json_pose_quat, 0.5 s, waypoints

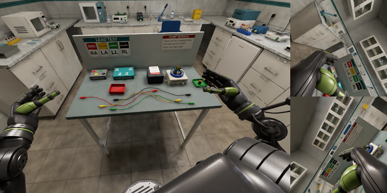R 292 -385 308, 73 66 18, 66 -75 3, 96, tips 15 -12 123, 21 106 124, 4 106 125, -13 107 122, -28 104 102. L 494 161 297, 68 -72 12, -73 -67 15, 96, tips 15 12 123, 21 -106 124, 4 -106 125, -13 -107 122, -28 -104 102. Base. Camera 88 -32 556, 64 -30 -71, -42 -91 0
{"right": {"position": [0.292, -0.385, 0.308], "rotation": [0.262, -0.595, -0.241, -0.721], "gripper": 0.096, "thumb": [0.015, -0.012, 0.123], "index": [0.021, 0.106, 0.124], "middle": [0.004, 0.106, 0.125], "ring": [-0.013, 0.107, 0.122], "little": [-0.028, 0.104, 0.102]}, "left": {"position": [0.494, 0.161, 0.297], "rotation": [0.348, 0.628, -0.214, 0.662], "gripper": 0.096, "thumb": [0.015, 0.012, 0.123], "index": [0.021, -0.106, 0.124], "middle": [0.004, -0.106, 0.125], "ring": [-0.013, -0.107, 0.122], "little": [-0.028, -0.104, 0.102]}, "base": [0.000, 0.000, 0.000]}

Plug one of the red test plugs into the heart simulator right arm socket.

{"right": {"position": [0.296, -0.386, 0.307], "rotation": [0.263, -0.596, -0.240, -0.720]}, "left": {"position": [0.497, 0.160, 0.295], "rotation": [0.348, 0.629, -0.214, 0.661]}, "base": [0.063, -0.035, -0.212]}
